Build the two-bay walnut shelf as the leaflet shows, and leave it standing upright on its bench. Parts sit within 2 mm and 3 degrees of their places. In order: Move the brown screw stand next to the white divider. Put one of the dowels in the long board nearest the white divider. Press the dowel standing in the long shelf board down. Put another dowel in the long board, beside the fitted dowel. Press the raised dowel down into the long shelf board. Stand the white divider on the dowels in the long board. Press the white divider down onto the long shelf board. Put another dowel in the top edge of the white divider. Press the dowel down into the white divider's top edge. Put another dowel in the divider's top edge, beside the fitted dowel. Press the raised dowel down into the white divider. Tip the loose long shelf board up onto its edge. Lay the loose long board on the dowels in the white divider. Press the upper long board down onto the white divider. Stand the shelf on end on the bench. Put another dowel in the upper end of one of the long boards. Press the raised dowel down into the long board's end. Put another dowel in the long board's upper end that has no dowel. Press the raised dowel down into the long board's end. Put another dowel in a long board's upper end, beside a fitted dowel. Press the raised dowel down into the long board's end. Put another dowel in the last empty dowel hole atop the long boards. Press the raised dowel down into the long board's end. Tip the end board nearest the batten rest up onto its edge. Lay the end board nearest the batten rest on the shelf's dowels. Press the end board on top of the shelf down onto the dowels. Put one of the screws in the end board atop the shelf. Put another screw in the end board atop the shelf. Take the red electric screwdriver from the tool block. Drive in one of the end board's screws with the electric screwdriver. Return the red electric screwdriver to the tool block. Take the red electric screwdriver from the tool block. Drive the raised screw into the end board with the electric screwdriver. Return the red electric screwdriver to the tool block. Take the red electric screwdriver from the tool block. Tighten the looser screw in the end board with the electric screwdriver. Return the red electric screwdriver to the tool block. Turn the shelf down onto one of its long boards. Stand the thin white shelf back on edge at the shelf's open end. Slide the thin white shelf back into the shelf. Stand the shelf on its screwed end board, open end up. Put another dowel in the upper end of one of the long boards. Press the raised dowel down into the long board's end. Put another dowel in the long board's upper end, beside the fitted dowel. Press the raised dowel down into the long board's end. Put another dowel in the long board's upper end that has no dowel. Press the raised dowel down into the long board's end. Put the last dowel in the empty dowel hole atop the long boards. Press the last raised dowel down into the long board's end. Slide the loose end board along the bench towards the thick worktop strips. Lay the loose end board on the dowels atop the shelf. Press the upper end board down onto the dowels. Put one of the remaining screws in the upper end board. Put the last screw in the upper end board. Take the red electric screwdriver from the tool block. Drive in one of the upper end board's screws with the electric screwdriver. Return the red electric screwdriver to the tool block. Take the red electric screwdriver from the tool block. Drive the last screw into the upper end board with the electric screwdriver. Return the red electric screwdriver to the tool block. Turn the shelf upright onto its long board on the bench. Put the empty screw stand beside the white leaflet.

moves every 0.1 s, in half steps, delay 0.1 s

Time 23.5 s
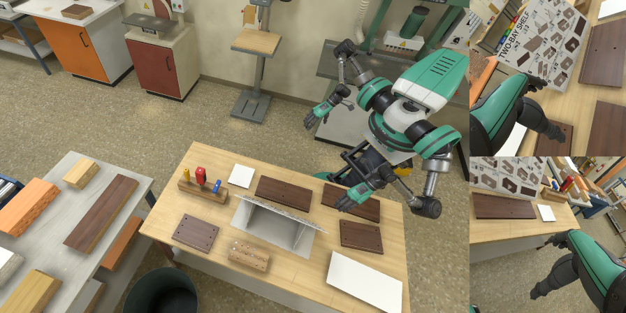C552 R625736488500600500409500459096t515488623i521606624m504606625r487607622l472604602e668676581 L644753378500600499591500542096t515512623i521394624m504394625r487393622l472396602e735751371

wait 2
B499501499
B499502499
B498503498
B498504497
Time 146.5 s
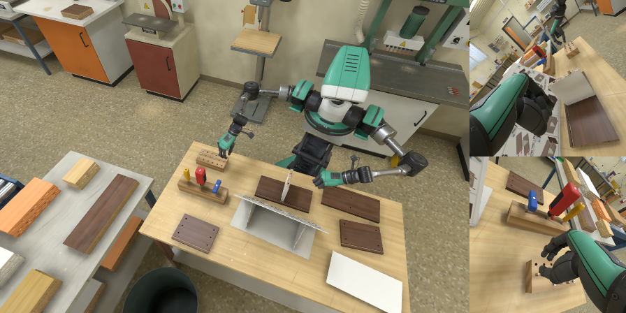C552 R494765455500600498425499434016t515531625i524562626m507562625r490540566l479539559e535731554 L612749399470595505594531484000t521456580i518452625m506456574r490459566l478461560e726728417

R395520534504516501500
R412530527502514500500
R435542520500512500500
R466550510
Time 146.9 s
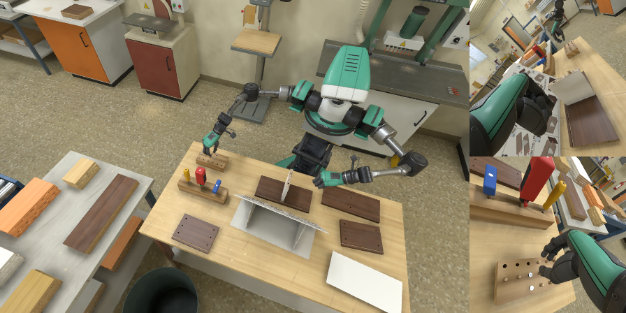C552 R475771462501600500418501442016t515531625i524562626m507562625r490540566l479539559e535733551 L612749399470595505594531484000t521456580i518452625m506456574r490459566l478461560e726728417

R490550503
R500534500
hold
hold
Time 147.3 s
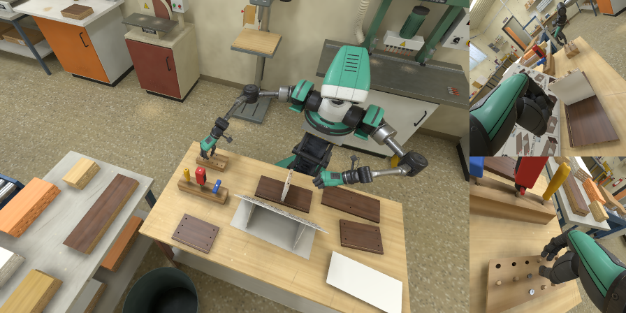C552 R474779462500600500418500443016t515531625i524562626m507562625r490540566l479539559e535735551 L612749399470595505594531484000t521456580i518452625m506456574r490459566l478461560e726728417

hold
R495510495
R489522490502500502500
R491528491
R493526493
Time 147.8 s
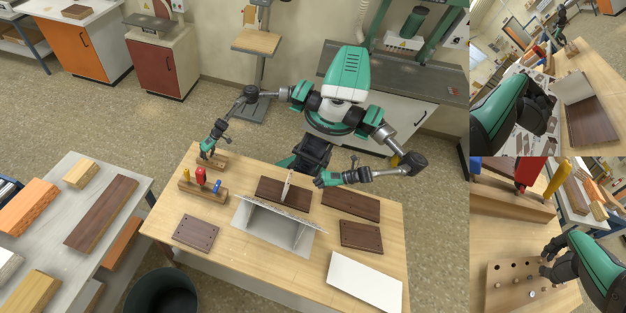C552 R472782461500600500418500443016t515531625i524562626m507562625r490540566l479539559e535736549 L612749399470595505594531484000t521456580i518452625m506456574r490459566l478461560e726728417

R496522497
R500518500
R502510500
R500504500
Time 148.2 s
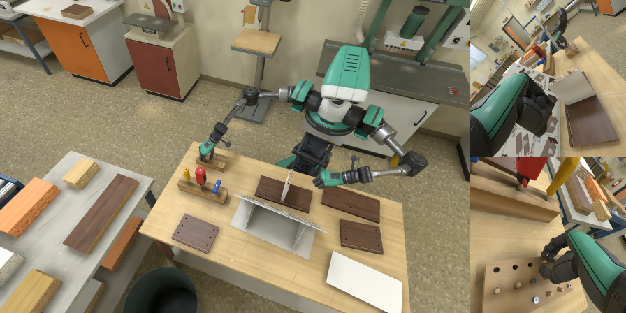C552 R471786460499600500418500443016t515531625i524562626m507562625r490540566l479539559e535737548 L612749399470595505594531484000t521456580i518452625m506456574r490459566l478461560e726728417

hold
Rt500501500
hold
R500498500
R500496500t500504500i500496500m500498501
Rt500506500i500494500m500495501
Rt500506500i500494500m500495500
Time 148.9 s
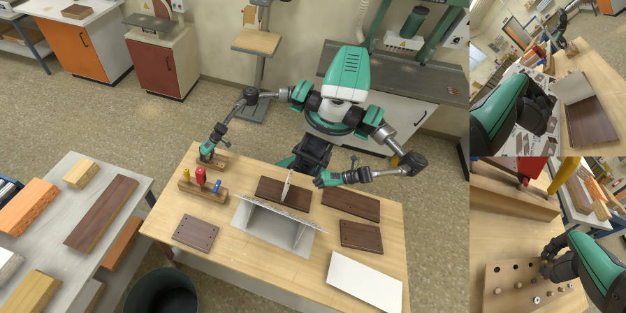C552 R471786460499600500418500443010t515535625i524559626m507560626r490540566l479539559e535737548 L612749399470595505594531484000t521456580i518452625m506456574r490459566l478461560e726728417

Rt500506499i500493499m500493499
Rt500505500i500494500m500494500
Rt500505500m500494500
Rt500503499i499499499m499499499
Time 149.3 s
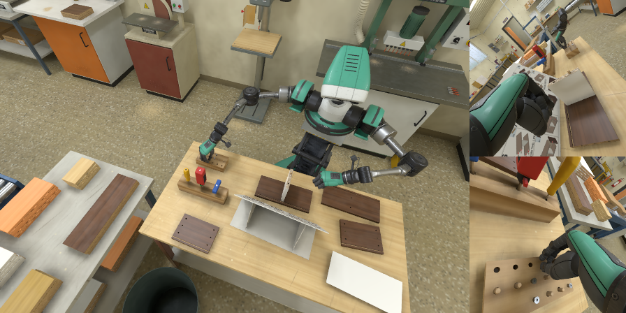C552 R471785460499600500418500443000t515539625i524553626m507554626r490540566l479539559e535737548 L612749399470595505594531484000t521456580i518452625m506456574r490459566l478461560e726728417

Rt500503498r500501498l500500498
hold
Rt500505499i500497499m500497499r500500497l500500498
Rr500500498l500501498
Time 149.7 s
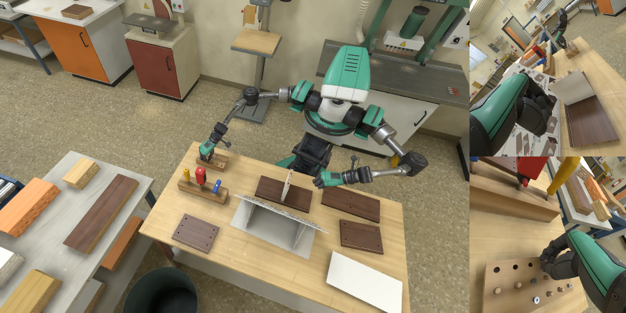C552 R471786460499600500418500443000t515540624i524553625m506555625r490541564l479539557e535737548 L612749399470595505594531484000t521456580i518452625m506456574r490459566l478461560e726728417

hold
hold
hold
hold
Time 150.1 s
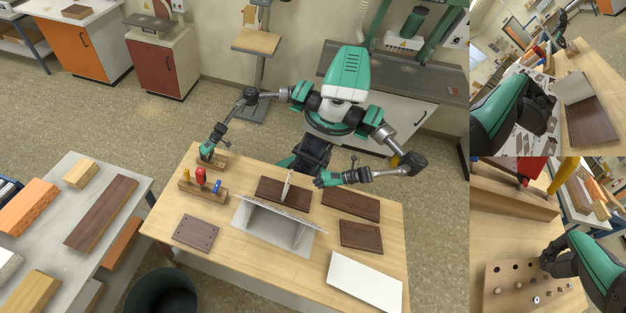C552 R471786460499600500418500443000t515540625i524552625m506554626r490541562l479540556e535737548 L612749399470595505594531484000t521456580i518452625m506456574r490459566l478461560e726728417

hold
hold
hold
hold
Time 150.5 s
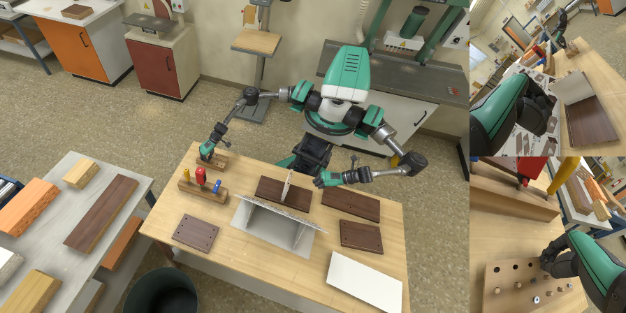C552 R471786460499600500418500443000t515540625i524552625m506554626r490541562l479540556e535737548 L612749399470595505594531484000t521456580i518452625m506456574r490459566l478461560e726728417

hold
hold
hold
R500484500e500488500
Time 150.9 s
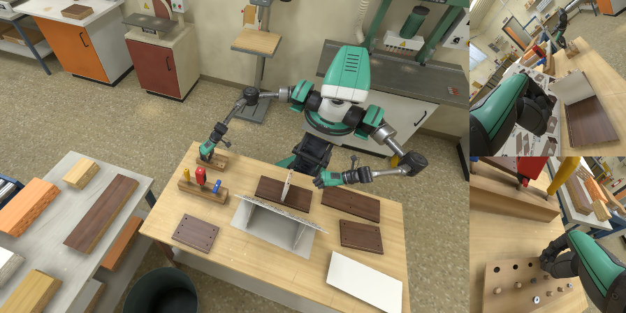C552 R471786460499600500418500443000t515540625i524552625m506554626r490541562l479540556e535737548 L612749399470595505594531484000t521456580i518452625m506456574r490459566l478461560e726728417

R500466500
R502448500
R511442495
R541444481
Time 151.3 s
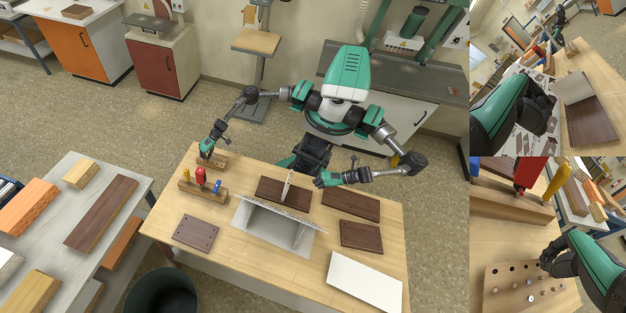C552 R472776460499600500418499443000t515541625i524552625m506554626r490541562l479540556e535734548 L612749399470595505594531484000t521456580i518452625m506456574r490459566l478461560e726728417

R571454465500498500500
R590462458
R595468454500498498500
R595472454e499488480
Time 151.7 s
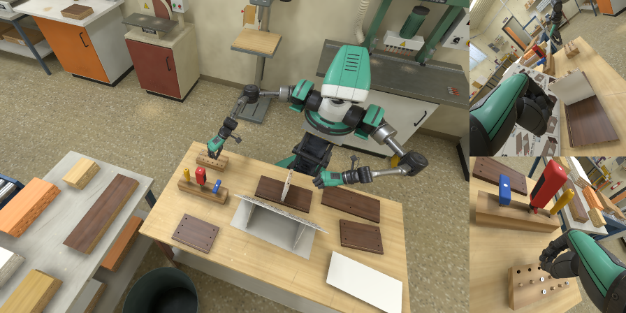C552 R489768451499600500418499442000t515541625i524552625m506554626r490541562l479540556e535732547 L612749399470595505594531484000t521456580i518452625m506456574r490459566l478461560e726728417

R595472454500498500500
R595472454502496500500
R595472452
R595472454500498498500
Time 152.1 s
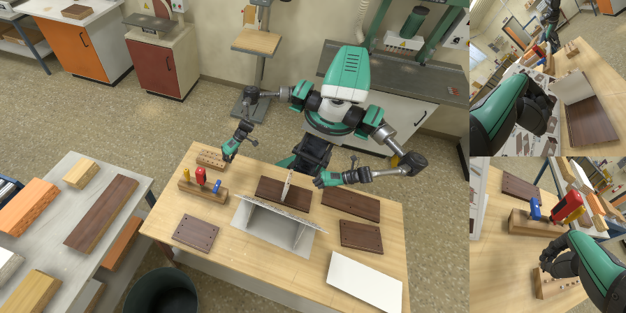C552 R510762441499600500420499441000t515541625i524552625m506554626r490541562l479540556e535730540 L612749399470595505594531484000t521456580i518452625m506456574r490459566l478461560e726728417

R595472454e506486454
R595472454500498500500
R595472454
R595474454500496500500
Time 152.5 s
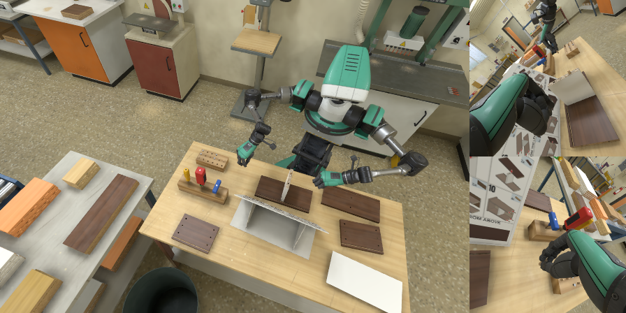C552 R530756431499600500420499440000t515541625i524552625m506554626r490541562l479540556e536728529 L612749399470595505594531484000t521456580i518452625m506456574r490459566l478461560e726728417

R593472454500496498500
R595472454e523480434
R595470454500498500500e529476431
R595470454e536478428
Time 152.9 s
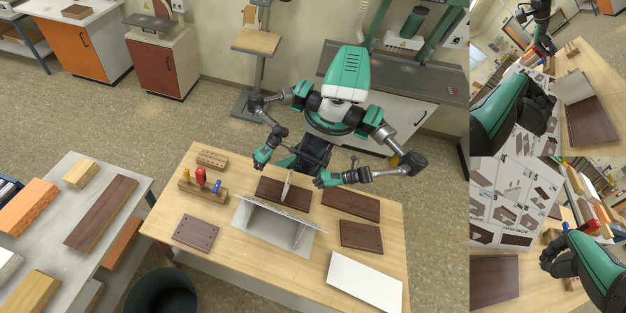C552 R550750421500600500421500438000t515541625i524552625m506554626r490541562l479540556e541724515 L612750399470595505594530484000t521456580i518452625m506456574r490459566l478461560e725728417

R595470454500498500500e542476429
R595474454
R593474454500496500500
R584486459
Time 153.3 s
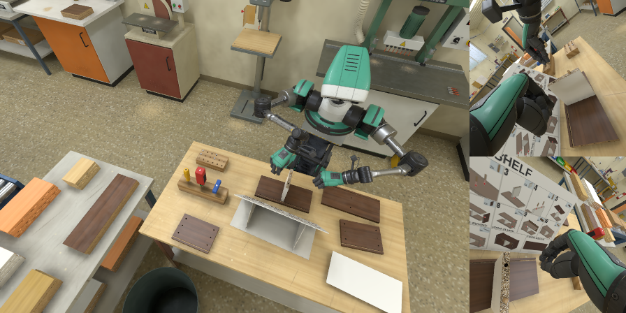C552 R570745411499600501422500437000t515541625i524552625m506554626r490541562l479540556e551720500 L612749399470595505594531484000t521456580i518452625m506456574r490459566l478461560e726728417

R571498465
R543520479
R517536494
R502530500e493510505
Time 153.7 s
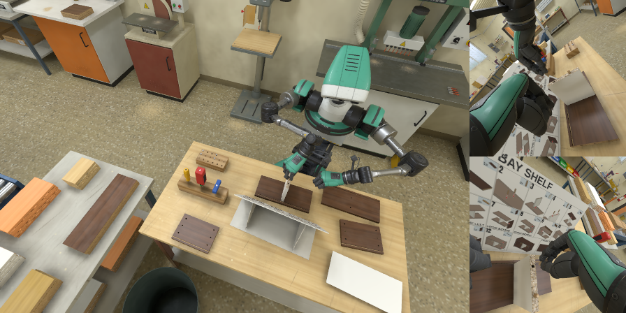C552 R580748406499600501423500436000t515541625i524552625m506554626r490541562l479540556e557721494 L612749399470595505594531484000t521456580i518452625m506456574r490459566l478461560e726728417

hold
hold
hold
R506506503495500505500
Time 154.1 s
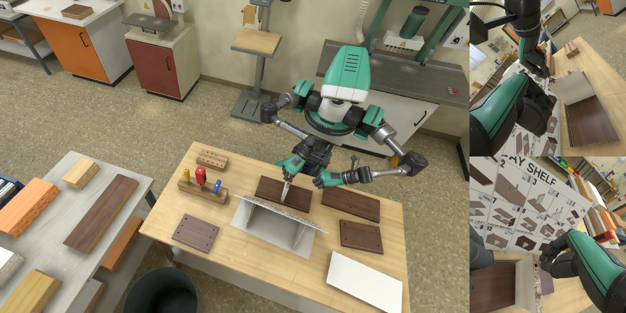C552 R580749406499600500423500436000t515541625i524552625m506554626r490541562l479540556e556721494 L612749399470595505594531484000t521456580i518452625m506456574r490459566l478461560e726728417

R507514505491500509500
R507516505491500509500
R503512504493500507500
R500510502
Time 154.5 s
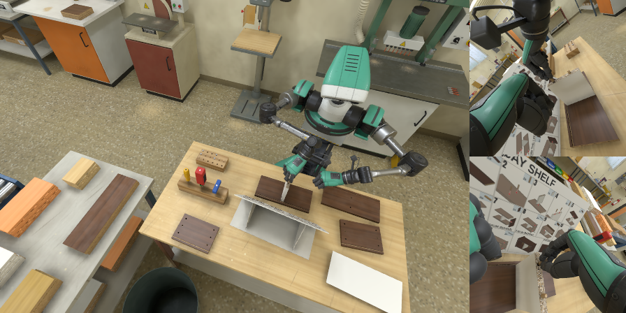C552 R581752407493600494423491437000t515541625i524552625m506554626r490541562l479540556e555723495 L612749399470595505594531484000t521456580i518452625m506456574r490459566l478461560e726728417

R498510502
R498510500
R500508500
hold
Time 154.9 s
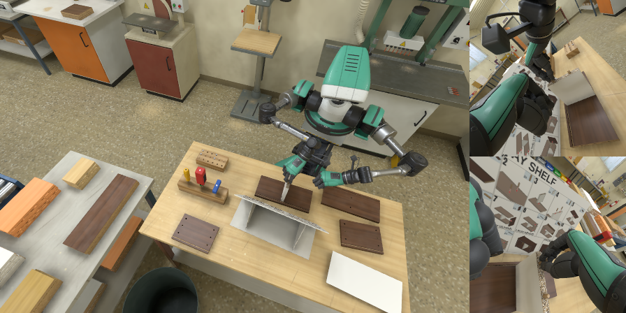C552 R581754407493600494423491437000t515541625i524551625m506554626r490541562l479540556e555724495 L612749399470595505594531484000t521456580i518452625m506456574r490459566l478461560e726728417

R500504500
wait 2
Rr500501499
R500502500t500500499i500501500m500500499r499500500l500499501
Rt500495500i501506501m500505500r500500502l500499502
Rt500492500i500510500m500507500r500500502l500499503
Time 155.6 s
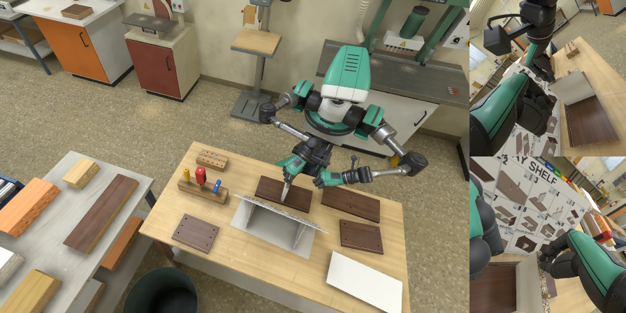C552 R581755407493600494423491437000t515540624i524553625m506555625r490541563l478539557e555724495 L612749399470595505594531484000t521456580i518452625m506456574r490459566l478461560e726728417

Rt500492500i500510500m500507500r500500502
Ri499506500r500500502
hold
hold
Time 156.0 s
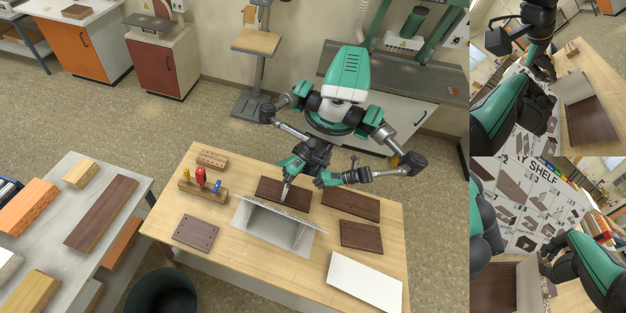C552 R581755407493600494423491437015t515532624i524562625m506562625r490541565l478539559e555724495 L612749399470595505594531484000t521456580i518452625m506456574r490459566l478461560e726728417

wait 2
R500496500i500499500
R500482502
R501470506
R504478517
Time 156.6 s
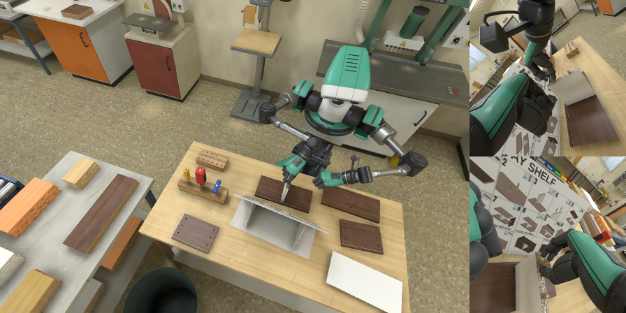C552 R581752407493600494423491437015t515532624i524562625m506562625r490541565l478539559e555723495 L612749399470595505594531484000t521456580i518452625m506456574r490459566l478461560e726728417

R505498523
R502514516
R499522506
R500528502500500500500
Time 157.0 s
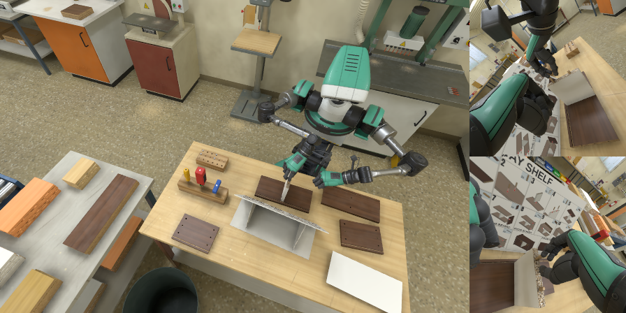C552 R581752410493599493423490437016t515532624i524562625m506562625r490541565l478539559e553723497 L612749399470595505594531484000t521456580i518452625m506456574r490459566l478461560e726728417

R500536500e498508502
R500540500
R498542500
R498546500
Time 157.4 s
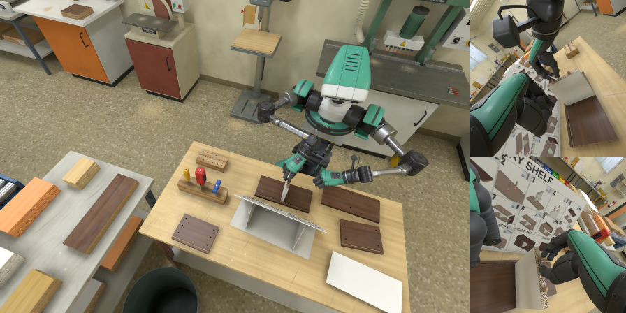C552 R581755410492599490423488437015t515532624i524561625m506562625r490541565l478539559e553724498 L612749399470595505594531484000t521456580i518452625m506456574r490459566l478461560e726728417

R500546500
Ri500501501
hold
Ri501502502
hold
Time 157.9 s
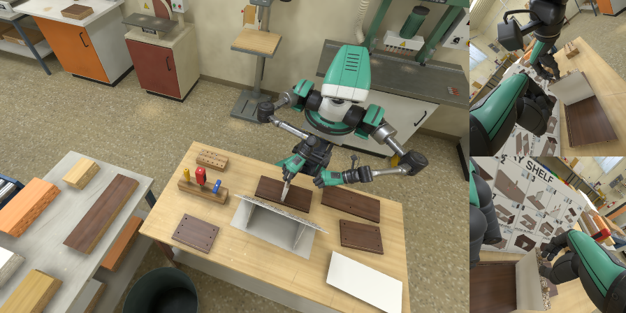C552 R581755410492599489423487438015t515532624i524561624m506562625r490541565l478539559e552725498 L612749399470595505594531484000t521456580i518452625m506456574r490459566l478461560e726728417

hold
R498542500
R498544500i500503502
R500546500
R500546500i500504503
Ri501504503
hold
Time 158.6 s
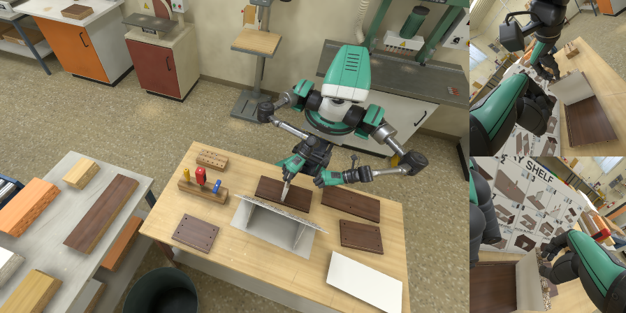C552 R581756410492599489423487438015t515532624i523560625m506562625r490541565l478539559e552725498 L612749399470595505594531484000t521456580i518452625m506456574r490459566l478461560e726728417

hold
R498546498i501505502
R499544496i501506502
hold
R502546500i501507503
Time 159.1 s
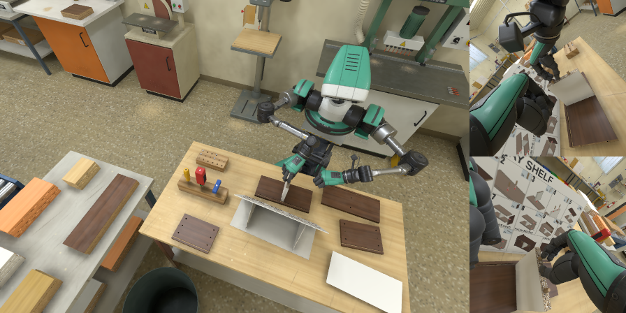C552 R581756410492599489423487438014t515532624i523559625m506562625r490541565l478539559e552725498 L612749399470595505594531484000t521456580i518452625m506456574r490459566l478461560e726728417

Ri502508503
R502546502
R498546502i502508502
hold
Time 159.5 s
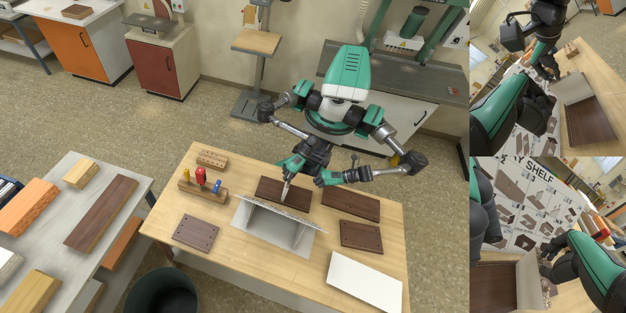C552 R581756410492599489423486438015t515532624i524562626m506562625r490541565l478539559e552725498 L612749399470595505594531484000t521456580i518452625m506456574r490459566l478461560e726728417

R496546497
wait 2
R497546496
hold
R499548496i501507503
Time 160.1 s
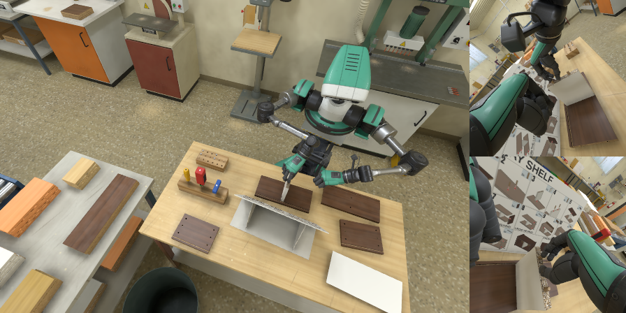C552 R581756410492599489423487438015t515532624i524561625m506562625r490541565l478539559e552725498 L612749399470595505594531484000t521456580i518452625m506456574r490459566l478461560e726728417

R500548498i501508503
R500548500
R498550502i501509503
R496550499
R496550497
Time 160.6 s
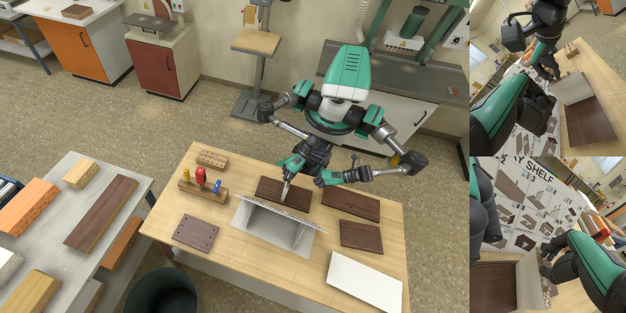C552 R581756410491599489423486437015t515532624i523562625m506562625r490541565l478539559e552725498 L612749399470595505594531484000t521456580i518452625m506456574r490459566l478461560e726728417

hold
hold
R498524500
R498498500
R498464500
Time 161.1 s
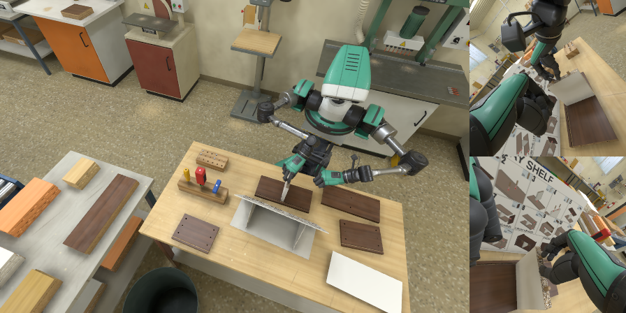C552 R581755411492599491423488437016t515532624i524564627m506562625r490541565l478539559e552725497 L612749399470595505594531484000t521456580i518452625m506456574r490459566l478461560e726728417

R500430500e511458495
R503422504i500495498
R503438504i499493497
R500470500
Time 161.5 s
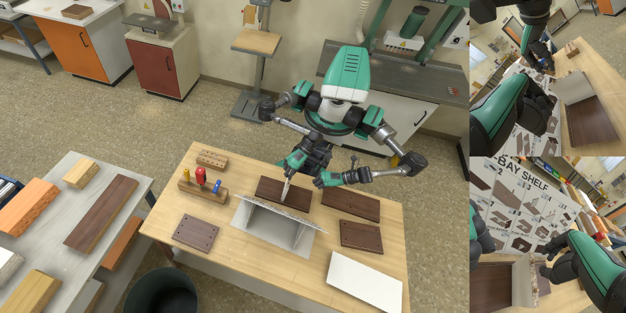C552 R581743411493600493423490437017t515532624i524566627m506562625r490541565l478539559e554718497 L612749399470595505594531484000t521456580i518452625m506456574r490459566l478461560e726728417

R498492498
Ri500499500
hold
hold
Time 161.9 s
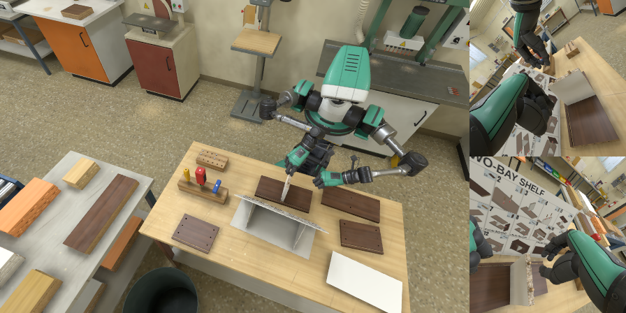C552 R581740411493600494423490437016t515531624i524562625m506562625r490541565l478539559e555717497 L612749399470595505594531484000t521456580i518452625m506456574r490459566l478461560e726728417

hold
hold
R498504500
hold
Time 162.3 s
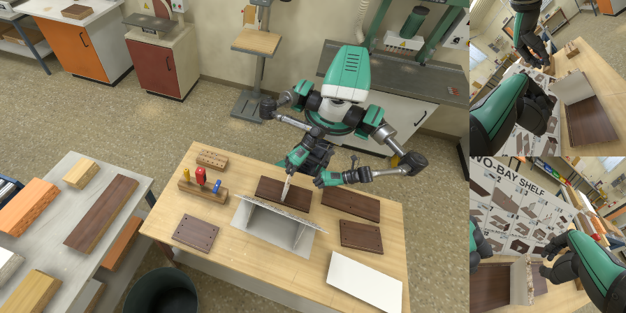C552 R581740411493600493423490437015t515531624i524562625m506562625r490541565l478539559e555717497 L612749399470595505594531484000t521456580i518452625m506456574r490459566l478461560e726728417

hold
hold
B498501505
B494502519
R504500501 B489503537
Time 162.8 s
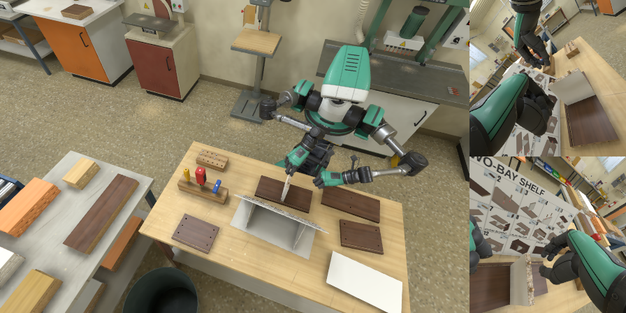C552 R582741410493600493424491436015t515531624i524562625m506562625r490541565l478539559e556717495 L613749398470595505594530485000t521456580i518452625m506456574r490459566l478461560e729728419

B485504550
B483505555
B484505551
B488503539
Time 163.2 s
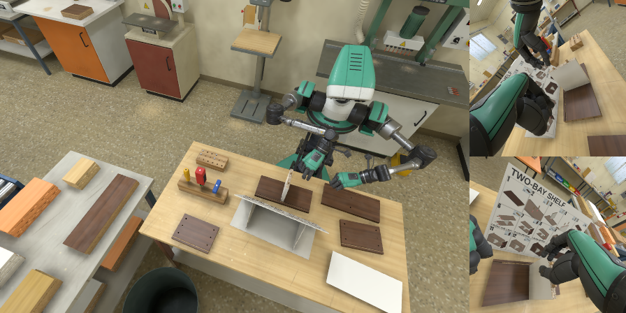C552 R607740404494600492434490426015t515531624i524562625m506562625r490541565l478539559e568717484 L639749397469595500595531499000t521456580i518452625m506456574r490459566l478461560e750728435

B493502521
hold
hold
hold
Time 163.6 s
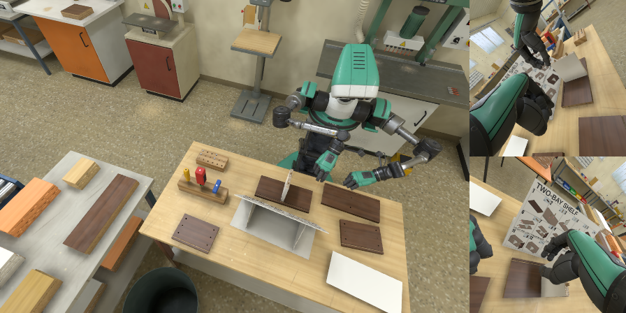C552 R615741403494600492438490422015t515531624i524562625m506562625r490541565l478539559e571717481 L647749398469595498595531504000t521456580i518452625m506456574r490459566l478461560e755728439

hold
hold
hold
hold
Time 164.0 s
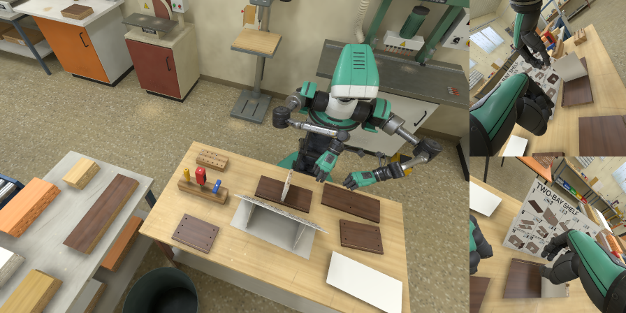C552 R615741403494600492438490422015t515531624i524562625m506562625r490541565l478539559e571717481 L648749398469595498595531504000t521456580i518452625m506456574r490459566l478461560e755728439

hold
Rt509504500i501510502m500503502r500500501
Rt534518494i503536500m501520506r500499512l500500502
Rt548536480i503558489m500550503r497515542l499503523
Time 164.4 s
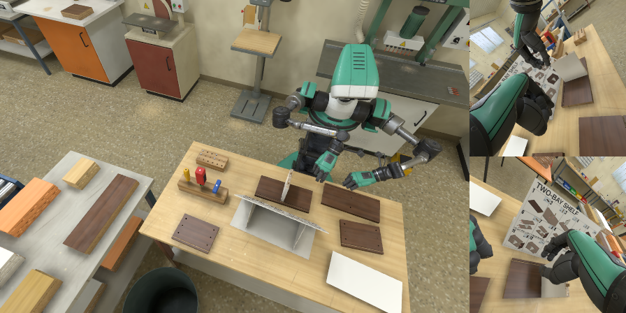C552 R615741403494600492438490422018t520533624i524568627m506564626r490540566l478539559e571717481 L647749398469595499595531504000t521456580i518452625m506456574r490459566l478461560e755728439

Rt540550465i502562477m499574485r493563551l489533544
Rt510555457i500542477m498566474r492597523l483571532
Rt492540467i499522483m498540475r495587489l482579501
Rt492517486m499510492r500537485l489544488
